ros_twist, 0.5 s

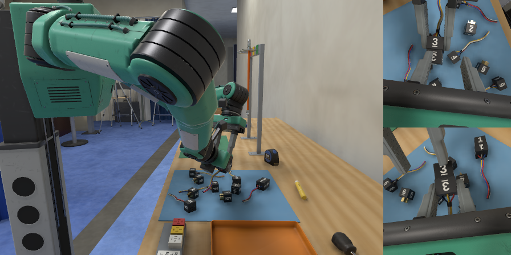R 503 -123 108, 52 61 -60, 71 -70 -10, 29. L 512 -83 150, -32 -32 -89, -67 74 -3, 46. Base. Camera 292 -905 415, 14 97 -21, 99 -15 -2

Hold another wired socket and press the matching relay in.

right_twist: {linear: {x: 0.157, y: -0.053, z: -0.008}, angular: {x: -0.04, y: -0.22, z: 0.62}}
right_gripper: {position: 0.000}
left_twist: {linear: {x: -0.057, y: -0.044, z: -0.011}, angular: {x: -0.18, y: 0.05, z: 0.70}}
left_gripper: {position: 0.046}
cmd_vel: {linear: {x: 0.000, y: 0.000}, angular: {z: 0.000}}
